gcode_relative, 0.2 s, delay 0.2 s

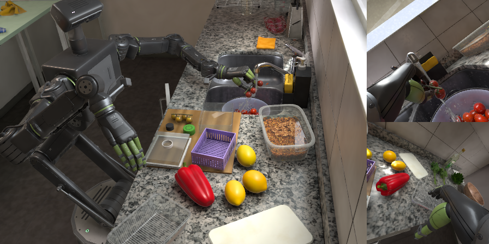R 464 -416 186, 0 0 -100, 91 -42 0, 96, tips 15 -12 123, 21 106 124, 4 106 125, -13 107 122, -28 104 102. L 654 288 34, 75 -4 -67, -66 4 -75, 5, tips 15 -32 124, 16 -59 125, 7 -44 66, -10 -42 58, -21 -41 52. Base. Camera 969 -1084 859, -36 74 -58, 92 38 -8

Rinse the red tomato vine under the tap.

T2 G91 G1 X5.6 Y5.6 Z0.4 A0.0 B0.0 C0.0 S0.0
